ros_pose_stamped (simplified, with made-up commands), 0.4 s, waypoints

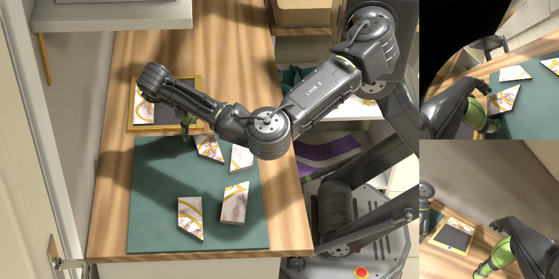R 424 19 367, 0 0 -100, 100 0 0, 96, tips 15 -12 123, 21 106 124, 4 106 125, -13 107 122, -28 104 102. L 421 251 55, -1 -2 -100, 85 53 -2, 64, tips 15 -7 124, 23 -86 126, 7 -87 126, -10 -40 66, -21 -39 60. Base. Camera 288 1382 1085, 7 -73 -68, -100 -9 -1
right_pose: {position: {x: 0.4245, y: 0.0193, z: 0.3671}, orientation: {x: -0.707, y: -0.707, z: 0.001, w: 0.000}}
right_gripper: {position: 0.0960}
right_thumb: {thumb_x: 0.0149, thumb_y: -0.0120, thumb_z: 0.1231}
right_index: {index_x: 0.0211, index_y: 0.1056, index_z: 0.1242}
right_middle: {middle_x: 0.0039, middle_y: 0.1063, middle_z: 0.1253}
right_ring: {ring_x: -0.0126, ring_y: 0.1067, ring_z: 0.1216}
right_little: {little_x: -0.0282, little_y: 0.1044, little_z: 0.1022}
left_pose: {position: {x: 0.4207, y: 0.2507, z: 0.0548}, orientation: {x: -0.483, y: -0.875, z: 0.011, w: 0.003}}
left_gripper: {position: 0.0642}
left_thumb: {thumb_x: 0.0147, thumb_y: -0.0072, thumb_z: 0.1244}
left_index: {index_x: 0.0234, index_y: -0.0861, index_z: 0.1256}
left_middle: {middle_x: 0.0067, middle_y: -0.0867, middle_z: 0.1257}
left_ring: {ring_x: -0.0095, ring_y: -0.0398, ring_z: 0.0658}
left_little: {little_x: -0.0210, little_y: -0.0393, little_z: 0.0598}
base: {forward: 0.0000, left: 0.0000, turn_left: 0.000}

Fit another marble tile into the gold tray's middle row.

right_pose: {position: {x: 0.4246, y: 0.0193, z: 0.3666}, orientation: {x: -0.707, y: -0.707, z: 0.001, w: 0.000}}
left_pose: {position: {x: 0.4062, y: 0.2601, z: 0.0475}, orientation: {x: -0.582, y: -0.813, z: 0.008, w: 0.008}}
left_gripper: {position: 0.0639}
left_thumb: {thumb_x: 0.0147, thumb_y: -0.0070, thumb_z: 0.1244}
left_index: {index_x: 0.0238, index_y: -0.0865, index_z: 0.1256}
left_middle: {middle_x: 0.0067, middle_y: -0.0865, middle_z: 0.1258}
left_ring: {ring_x: -0.0096, ring_y: -0.0397, ring_z: 0.0658}
left_little: {little_x: -0.0208, little_y: -0.0393, little_z: 0.0600}
